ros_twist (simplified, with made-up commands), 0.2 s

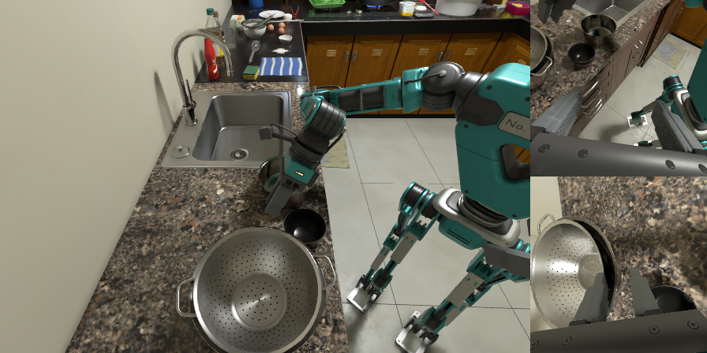R 518 -323 174, 55 -10 -83, -66 -66 -36, 32. L 367 36 280, -20 -75 -63, -96 29 -4, 94. Camera 773 -52 639, -46 -53 -71, -74 68 -3

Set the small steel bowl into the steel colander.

right_twist: {linear: {x: -0.125, y: -0.015, z: -0.042}, angular: {x: -0.43, y: 0.26, z: 0.42}}
right_gripper: {position: 0.032}
left_twist: {linear: {x: 0.000, y: 0.000, z: 0.000}, angular: {x: 0.00, y: 0.00, z: 0.00}}
left_gripper: {position: 0.094}
